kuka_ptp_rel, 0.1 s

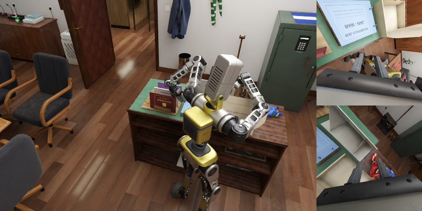R joints 87 -11 -70 62 -115 69 151, 530 212 1131, 39 51 -77, 88 4 47, 42. L joints 121 33 99 128 -114 -89 39, 132 409 1010, 39 -49 -78, 5 -83 55, 34. Torso joints 466. Base. Camera -799 -767 2170, 39 67 -63, 85 -52 -2

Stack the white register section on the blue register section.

R: PTP_REL {A1 -0.01, A2 0.05, A3 0.01, A4 0.06, A5 0.01, A6 0.00, A7 0.00}
L: PTP_REL {A1 -0.71, A2 -3.63, A3 -0.37, A4 -0.67, A5 -0.53, A6 1.14, A7 -0.27}
